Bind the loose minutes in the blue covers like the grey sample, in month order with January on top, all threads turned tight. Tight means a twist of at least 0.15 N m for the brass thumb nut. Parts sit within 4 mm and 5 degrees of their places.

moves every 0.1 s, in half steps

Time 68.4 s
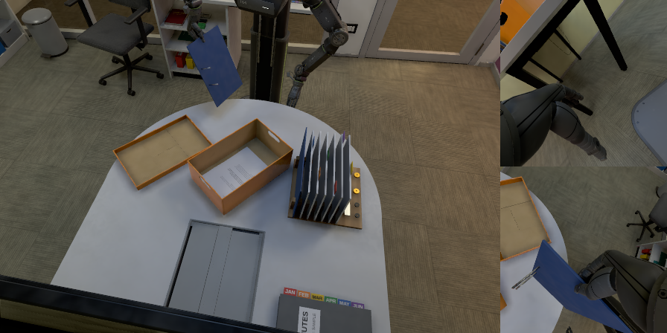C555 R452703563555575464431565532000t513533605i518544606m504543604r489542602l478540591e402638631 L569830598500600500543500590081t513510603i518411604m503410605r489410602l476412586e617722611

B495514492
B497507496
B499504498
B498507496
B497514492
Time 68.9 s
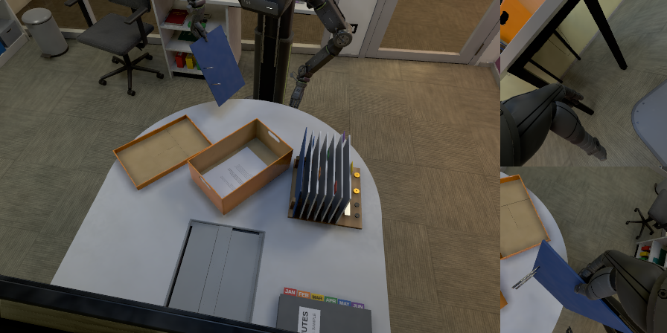C555 R454703564554575463432566534000t513533605i518544606m504543604r489542602l478540591e406638633 L572829597500600500544500590081t513510603i518411604m503410605r489410602l476412586e622722609

B496522488
B495529485
B493536481
B492542477
B491548474
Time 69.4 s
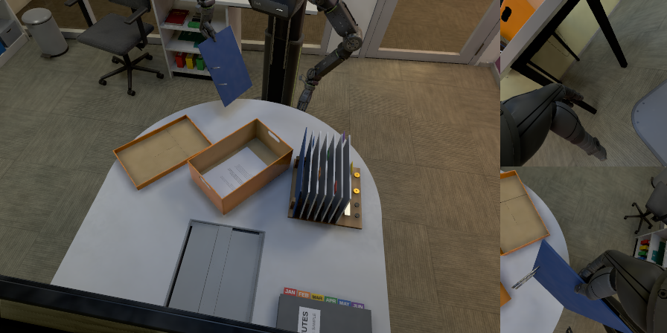C555 R465703564552575460434565537000t513533605i518544606m504543604r489542602l478540591e421638635 L585830590500600500550500587081t513510603i518411604m503410605r489410602l476412586e635722599

B490552472
B489557469
B489562466
B489566464
B488568463
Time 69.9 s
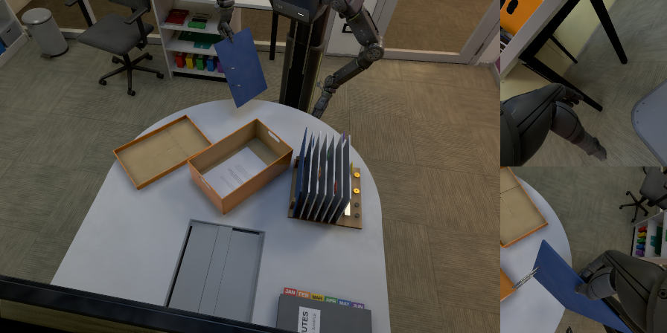C555 R485703563547575454439566545000t513533605i518544606m504543604r489542602l478540591e450638639 L607829575500600500559500581081t513510603i518411604m503410605r489410602l476412586e658722578

B487570462
B487572461
B488573461
B488573461
B487572461
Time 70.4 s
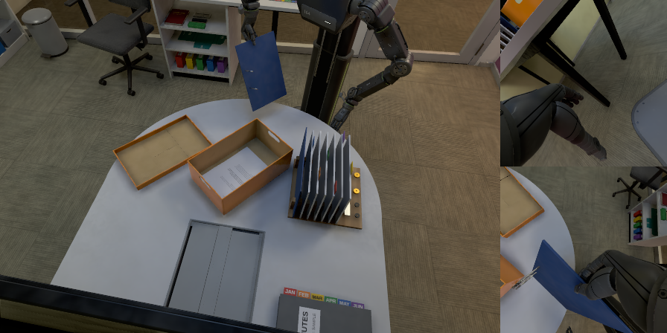C555 R510703558540575448446565553000t513533605i518544606m504543604r489542602l478540591e485638638 L632830552500600500570500572081t513510603i518411604m503410605r489410602l476412586e682722549

B487571461
B488569462
B489566464
B489562466
Ri498480490r501495497 B489558469
